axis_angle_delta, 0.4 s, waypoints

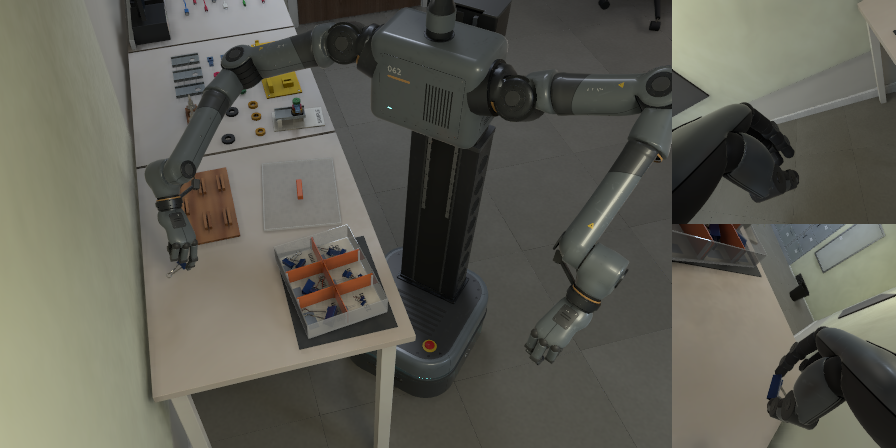R 622 -389 109, 32 -9 -94, 39 92 4, 14, tips 17 26 124, 26 69 125, 6 44 67, -13 41 59. L 463 470 201, -1 -1 -100, -96 28 1, 15, tips 17 -31 123, 25 -63 125, 6 -63 125, -13 -41 67. Base. Camera 1275 521 1383, -56 -37 -74, -53 85 -3

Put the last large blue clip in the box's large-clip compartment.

right position: -7.4 8.2 0.6; rotation: 0.23 0.87 0.43 7.2; gripper: 0.1; thumb: 0.1 1.0 -0.2; index: -0.1 -1.0 -0.2; middle: 0.0 0.0 -0.2; ring: 0.0 0.1 -0.2
left position: 0.0 0.0 0.0; gripper: 1.5; thumb: 0.0 0.0 0.0; index: 0.0 0.0 0.0; middle: 0.0 0.0 0.0; ring: 0.0 0.0 0.0
base: 0.0 0.0 0.0
